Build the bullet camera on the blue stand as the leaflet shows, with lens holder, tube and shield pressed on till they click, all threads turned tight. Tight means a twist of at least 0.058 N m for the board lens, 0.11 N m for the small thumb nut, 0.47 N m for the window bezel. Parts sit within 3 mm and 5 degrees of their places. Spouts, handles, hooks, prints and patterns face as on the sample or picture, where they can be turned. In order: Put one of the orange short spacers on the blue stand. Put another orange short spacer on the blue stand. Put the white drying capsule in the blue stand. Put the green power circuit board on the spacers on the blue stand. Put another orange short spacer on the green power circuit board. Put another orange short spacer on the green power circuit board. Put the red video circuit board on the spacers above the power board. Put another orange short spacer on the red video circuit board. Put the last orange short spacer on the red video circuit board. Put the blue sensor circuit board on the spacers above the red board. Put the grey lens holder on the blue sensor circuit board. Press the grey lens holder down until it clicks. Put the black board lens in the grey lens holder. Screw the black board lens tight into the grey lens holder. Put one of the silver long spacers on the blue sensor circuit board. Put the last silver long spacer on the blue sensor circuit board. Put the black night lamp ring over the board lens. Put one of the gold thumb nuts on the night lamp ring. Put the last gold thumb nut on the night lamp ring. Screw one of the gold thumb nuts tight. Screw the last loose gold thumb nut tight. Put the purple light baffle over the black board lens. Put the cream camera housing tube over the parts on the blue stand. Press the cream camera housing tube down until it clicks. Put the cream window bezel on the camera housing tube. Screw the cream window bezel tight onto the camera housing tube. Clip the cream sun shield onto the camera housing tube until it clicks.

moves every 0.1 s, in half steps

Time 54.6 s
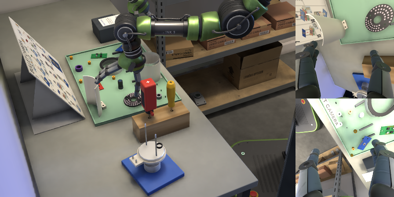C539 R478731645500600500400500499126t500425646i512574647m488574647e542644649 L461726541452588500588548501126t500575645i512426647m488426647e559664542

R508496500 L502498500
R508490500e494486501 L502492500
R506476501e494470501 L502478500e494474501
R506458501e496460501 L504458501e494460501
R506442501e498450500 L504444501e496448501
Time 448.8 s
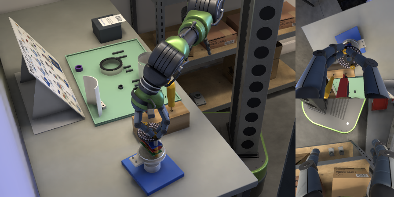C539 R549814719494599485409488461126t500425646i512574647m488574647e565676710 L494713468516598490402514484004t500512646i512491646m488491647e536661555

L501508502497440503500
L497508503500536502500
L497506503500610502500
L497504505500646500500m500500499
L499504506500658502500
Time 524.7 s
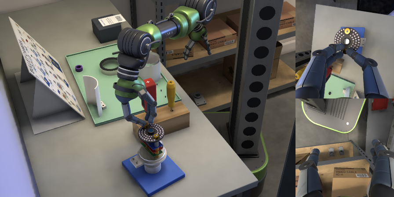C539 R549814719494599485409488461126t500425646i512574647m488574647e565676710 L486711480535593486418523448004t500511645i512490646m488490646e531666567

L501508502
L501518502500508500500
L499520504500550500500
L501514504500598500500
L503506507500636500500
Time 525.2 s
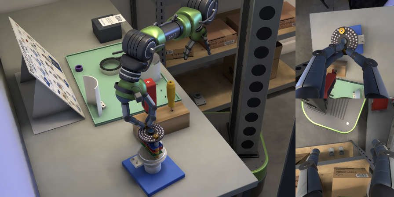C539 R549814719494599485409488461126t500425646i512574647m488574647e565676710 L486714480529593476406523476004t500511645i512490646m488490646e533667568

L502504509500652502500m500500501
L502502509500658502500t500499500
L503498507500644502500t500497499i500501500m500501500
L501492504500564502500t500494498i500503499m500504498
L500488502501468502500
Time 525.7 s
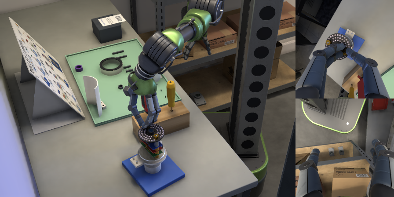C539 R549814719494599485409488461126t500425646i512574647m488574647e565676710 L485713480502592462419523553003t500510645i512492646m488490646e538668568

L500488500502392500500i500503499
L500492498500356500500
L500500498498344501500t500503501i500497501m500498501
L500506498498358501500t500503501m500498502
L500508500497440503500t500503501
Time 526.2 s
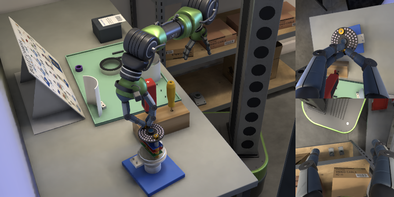C539 R549814719494599485409488461126t500425646i512574647m488574647e565676710 L486713480532592479409524466002t500510645i512491646m488491646e533667568

L500510502500536502500m500499501
L501506506500610502500t500503501
L502504509500646502500
L504502509500658502500t500502501
L503500507500646502500
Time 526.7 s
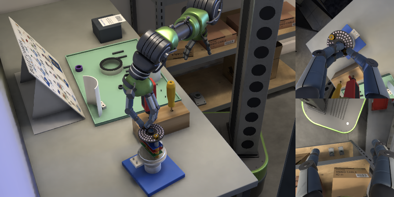C539 R549814719494599485409488461126t500425646i512574647m488574647e565676710 L486714480510592463410524536006t500513646i512490646m488490647e537668569

L501494504501564502500t500500501
L500488502501468502500
L498488500501394502500m500501500
L498492500500358502500t500498500
L500500500498346501500
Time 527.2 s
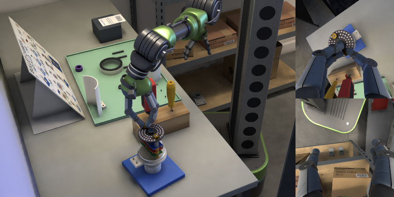C539 R549814719494599485409488461126t500425646i512574647m488574647e565676710 L486713479522593469403524504005t500512647i512490646m488490647e537668569

L500506500498358501500t500498499
L498508501497440503500
L499508504498534501500t500499499
L501506506500610502500
L504504509500646502500
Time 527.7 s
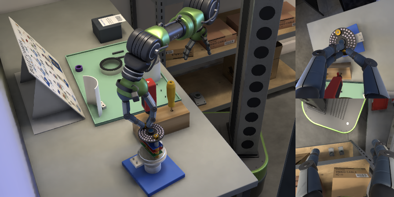C539 R549814719494599485409488461126t500425646i512574647m488574647e565676710 L486714479524592470403524495004t500511646i512490646m488489647e535668569

L504502509500658502500
L502500509501646502500
L501494506501564502500
L500488502501468502500
L498488500501394502500m500501499
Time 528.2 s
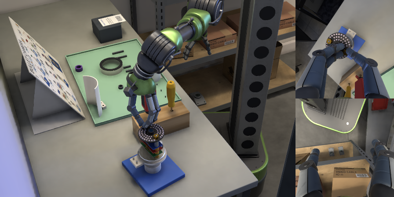C539 R549814719494599485409488461126t500425646i512574647m488574647e565676710 L485713480504593462416524548005t500512646i512490646m488490647e538668568

L499490498500358502500t500498499
L500500500500346502500t500499500
L500506500498358501500m500499500
L498508501497440503500
L499508504498536501500t500501500
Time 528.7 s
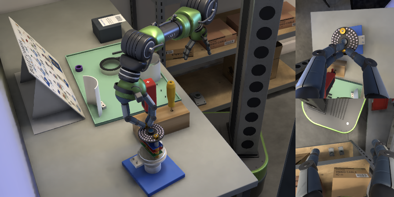C539 R549814719494599485409489461126t500425646i512574647m488574647e565676710 L486714479532593479409523465003t500510645i512490646m488489646e533667568

L503506507500610502500
L504504509500644502500
L504500509500658502500
L502498509500646502500m500501501
L501492506501564502500t500499500m500502501
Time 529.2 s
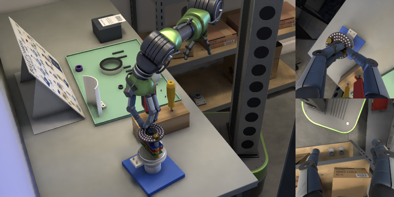C539 R549814719494599485409488461126t500425646i512574647m488574647e565676710 L485714480503592462418524552006t500512645i512490646m488489647e538668568

L500488502501468502500
L500488500501394502500
L499490498500358502500t500498500
L500494500500346502500t500499500m500500499
L502498500498350501500
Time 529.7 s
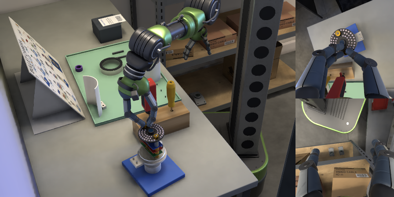C539 R549814719494599485409488461126t500425646i512574647m488574647e565676710 L486713479528593475405524483003t500511646i512490646m488491647e535668569

L500498500497390503500
Lm500499500
L501498502498474501500
hold
hold
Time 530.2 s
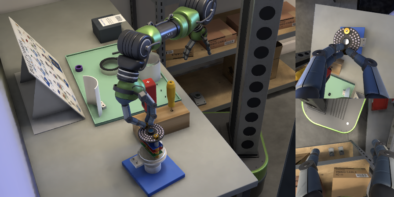C539 R549814719494599485409488461126t500425646i512574647m488574647e565676710 L486713479535593485418523448004t500511646i512490646m488490646e531666567

hold
hold
L501502502500502500500
L501508502500510500500
L501510504500550500500
L501508506500598500500
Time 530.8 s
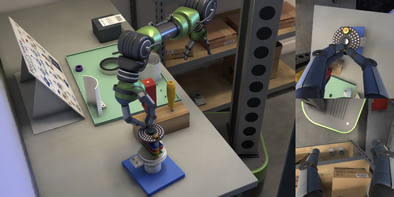C539 R549814719494599485409489461126t500425646i512574647m488574647e565676710 L486714479534592483414523454004t500511645i512490646m488490646e532666567

L502506509500636500500
L502506509500654500500
L504504509501660502500
L504500507501644502500
L503494505501562502500
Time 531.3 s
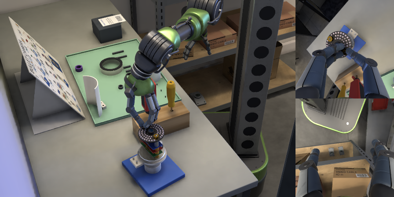C539 R549814719494599485409488461126t500425646i512574647m488574647e565676710 L485714480505592462414524546004t500511645i512490646m488490646e538668568

L500490502501468502500
L498490500502392500500m500501500
L499492498500356500500
L500498498498344501500
L500506498497358503500
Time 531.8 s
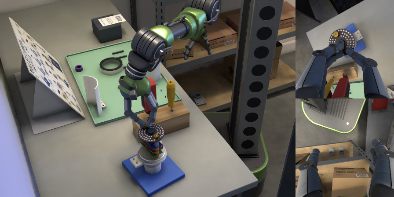C539 R549814719494599485409488461126t500425646i512574647m488574647e565676710 L486713480525593472403524493004t500511646i512490646m488490646e535668569

L500508502497440503500
L499510504500536502500
L502508509500610500500
L504504509500646500500
L504502509500658502500
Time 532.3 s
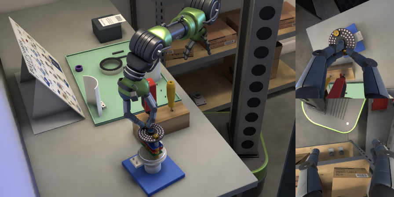C539 R549814719494599485409488461126t500425646i512574647m488574647e565676710 L486714480521592468403524506005t500512646i512490646m488490647e536668569

L504500509501646504500
L501494506501564504500
L500488502501468502500
L498488500502394500500
L498492500500358500500
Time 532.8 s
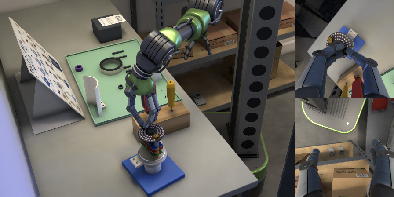C539 R549814719494599485409488461126t500425646i512574647m488574647e565676710 L486713480511593464409524534005t500512646i512490646m488490647e538668569

L500500500500346502500t500499499
L500508500497358503500
L500508502497440503500
L499508504498536501500
L502506509500610502500t500501501
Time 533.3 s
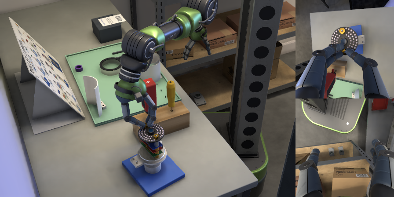C539 R549814719494599485409489461126t500425646i512574647m488574647e565676710 L486714479531592478407523470003t500510645i512490646m488489647e533667568

L504504509500644502500m500501500
L504502509500658502500
L504500509501646502500
L501494506501566502500
L500490502501468502500
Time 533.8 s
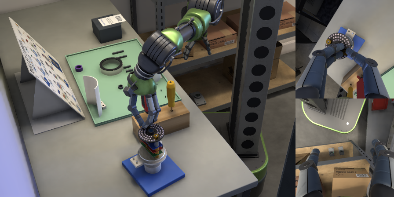C539 R549814719494599485409488461126t500425646i512574647m488574647e565676710 L485714480501592462419524554004t500511645i512490646m488489647e538668568

L498490500501394502500
L498492500500358502500
L500500500500346502500
L500506500498358501500
L500508502497440503500
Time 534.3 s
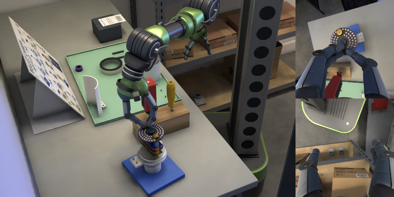C539 R549814719494599485409488461126t500425646i512574647m488574647e565676710 L486713480530593477406524474004t500511646i512490646m488490647e534667568

L499508504498534501500
L502506509500610502500
L504504509500644500500
L504502509500658502500t500499500
L504498509501646502500m500502499
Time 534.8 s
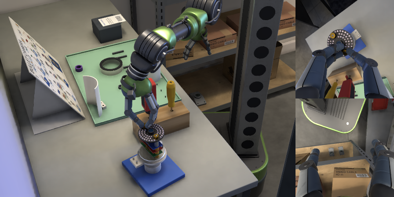C539 R549814719494599485409488461126t500425646i512574647m488574647e565676710 L486714480514592464407524527006t500513646i512490646m488489647e537669569

L501492506501564502500
L500488502501468502500t500498499
L500488500501394502500t500497499
L500490498500358502500
L502494500500346502500
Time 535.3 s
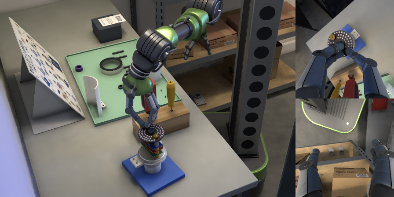C539 R549814719494599485409488461126t500425646i512574647m488574647e565676710 L486713480518593467404524515003t500510645i512490646m488491646e537668569

L502498500498350501500m500500501
L500498500497390503500
Lt500499500
L501498502498476501500t500501500
hold
